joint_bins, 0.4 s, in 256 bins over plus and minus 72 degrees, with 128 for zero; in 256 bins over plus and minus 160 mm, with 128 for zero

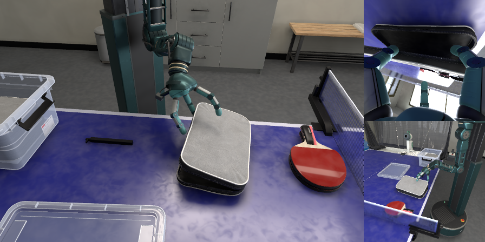R joints 14 -13 126 -27 -69 -93, 433 -102 93, 63 9 -77, -7 100 6, 121, tips 0 -69 152, 60 35 153, -60 34 153. Torso joints 673. Camera 894 -543 601, -60 49 -63, 63 78 0

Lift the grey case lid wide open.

123 149 135 129 87 122 209 128 128 128 128 128 128 128 128 128 128
